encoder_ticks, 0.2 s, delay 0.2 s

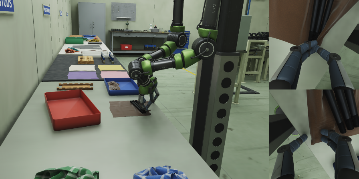R joints -26 -11 84 28 -101 45, 268 -71 837, 1 0 -100, 94 -34 0, 36, tips 0 -27 145, 12 26 147, -12 26 146. L joints -14 -3 79 24 -112 28, 334 100 856, -2 -10 -99, -97 -25 5, 0, tips 0 3 144, 12 0 146, -12 0 146. Torso joints 830. Base. Camera 668 1257 1316, -22 -93 -29, -98 21 4
1747,1923,3003,2371,898,2558,36,0,-27,145,12,26,147,-12,26,146,1890,2008,2950,2325,778,2372,0,0,3,144,12,0,146,-12,0,146,830,0,0,2048

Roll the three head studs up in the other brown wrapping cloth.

1759,1927,3007,2371,883,2559,36,0,-27,145,12,26,147,-12,26,147,1890,2008,2952,2325,777,2372,0,0,-17,133,12,17,136,-12,17,136,830,0,0,2048
